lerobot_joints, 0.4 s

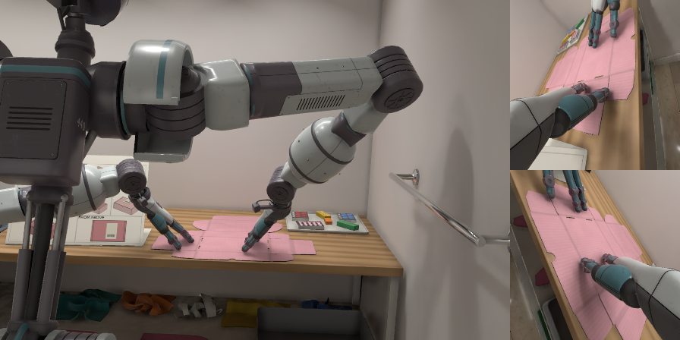R joints -35 109 18 119 39 -30 44, 551 -432 804, -5 -26 -97, 88 45 -17, 61, tips 89 108 107, 46 183 112, 7 196 118. L joints 65 27 -66 115 30 -82 18, 585 -47 804, 5 26 -96, -65 74 16, 60, tips 89 -108 107, 46 -182 112, 7 -196 118. Torso joints 476. Base. Camera -930 -379 1329, 98 1 -17, 2 -100 3
{"right_j1.pos": -35.5, "right_j2.pos": 109.1, "right_j3.pos": 18.3, "right_j4.pos": 118.9, "right_j5.pos": 39.5, "right_j6.pos": -30.4, "right_j7.pos": 44.1, "right_grip.pos": 51, "right_thumb_x.pos": 88.5, "right_thumb_y.pos": 108.0, "right_thumb_z.pos": 106.9, "right_index_x.pos": 46.1, "right_index_y.pos": 182.5, "right_index_z.pos": 112.2, "right_middle_x.pos": 6.6, "right_middle_y.pos": 195.7, "right_middle_z.pos": 118.0, "left_j1.pos": 64.6, "left_j2.pos": 27.3, "left_j3.pos": -66.0, "left_j4.pos": 114.7, "left_j5.pos": 29.5, "left_j6.pos": -81.9, "left_j7.pos": 18.1, "left_grip.pos": 51, "left_thumb_x.pos": 88.9, "left_thumb_y.pos": -108.2, "left_thumb_z.pos": 107.2, "left_index_x.pos": 45.7, "left_index_y.pos": -182.3, "left_index_z.pos": 112.2, "left_middle_x.pos": 6.7, "left_middle_y.pos": -195.8, "left_middle_z.pos": 118.1, "t1.pos": 475.8, "forward.pos": 0.0, "left.pos": 0.0, "turn_left.pos": 0.0}

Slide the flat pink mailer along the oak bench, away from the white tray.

{"right_j1.pos": -29.3, "right_j2.pos": 102.4, "right_j3.pos": 12.3, "right_j4.pos": 125.6, "right_j5.pos": 37.6, "right_j6.pos": -36.3, "right_j7.pos": 40.5, "right_grip.pos": 38, "right_thumb_x.pos": 88.6, "right_thumb_y.pos": 108.1, "right_thumb_z.pos": 106.8, "right_index_x.pos": 47.8, "right_index_y.pos": 177.8, "right_index_z.pos": 117.9, "right_middle_x.pos": 10.5, "right_middle_y.pos": 192.0, "right_middle_z.pos": 123.5, "left_j1.pos": 62.8, "left_j2.pos": 28.4, "left_j3.pos": -68.3, "left_j4.pos": 120.8, "left_j5.pos": 27.6, "left_j6.pos": -86.9, "left_j7.pos": 21.4, "left_grip.pos": 48, "left_thumb_x.pos": 89.0, "left_thumb_y.pos": -108.2, "left_thumb_z.pos": 107.1, "left_index_x.pos": 48.4, "left_index_y.pos": -177.8, "left_index_z.pos": 117.8, "left_middle_x.pos": 9.5, "left_middle_y.pos": -192.2, "left_middle_z.pos": 123.4, "t1.pos": 474.6, "forward.pos": 0.0, "left.pos": 0.1, "turn_left.pos": 0.0}
